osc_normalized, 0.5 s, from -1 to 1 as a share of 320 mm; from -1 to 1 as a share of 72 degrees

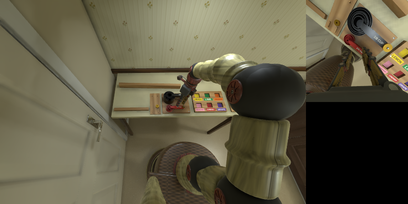R 445 48 110, -15 13 -98, 72 -67 -20, 36. Camera 41 198 865, 46 4 -89, 10 -100 0

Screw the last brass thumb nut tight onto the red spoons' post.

[-0.003, 0.103, 0.001, -0.013, -0.030, 0.493, 0.45]
